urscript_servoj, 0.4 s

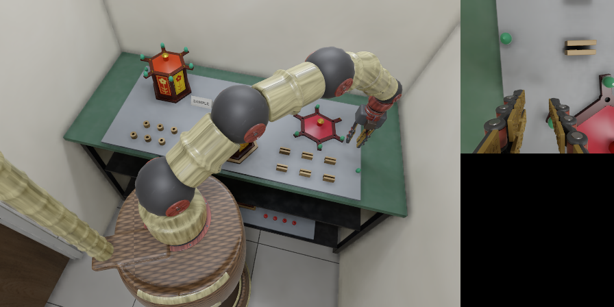R joints 69 55 24 50 0 51 134, 300 -714 101, 0 0 -100, 40 91 0, 30. Torso joints 344. Base. Camera -259 -82 1039, 52 -11 -84, -19 -98 2
servoj([1.2130, 0.9544, 0.4129, 0.8814, 0.0071, 0.8860, 2.3407])
rq_move(198)
set_torso([0.344])
set_base([0.000, 0.000, 0.0000])

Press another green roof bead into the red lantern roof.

servoj([1.3212, 0.9329, 0.4575, 0.9324, 0.0041, 0.8158, 2.2342])
rq_move(190)
set_base([0.000, 0.000, 0.0003])
